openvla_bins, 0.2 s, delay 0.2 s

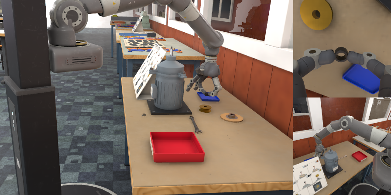R 317 -16 1477, -4 95 30, -59 -27 77, 19, tips 0 -24 158, 30 112 166, 0 19 160, -30 112 167. Base. Camera 488, 4 -95 -31

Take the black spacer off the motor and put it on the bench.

127 140 132 128 128 128 7 128 128 128 128 128 128 128 128 128 128 128 128 128 128 128
